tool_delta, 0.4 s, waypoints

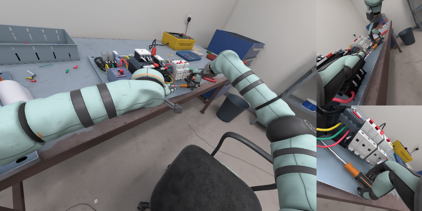R 249 284 523, 0 100 0, -31 0 95, 36, tips 13 15 104, 18 63 105, 3 64 105. L 88 286 346, 25 94 23, -21 29 -93, 24, tips 47 -87 63, 22 -121 81, 4 -127 89. Base. Head -28 15. Camera 313, 16 66 74, 97 -24 0

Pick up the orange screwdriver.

R500500503500500500501t500500500i500500500m500501500 L500500500500500500501t501500500i500500500m500497496 B500500500 E500501
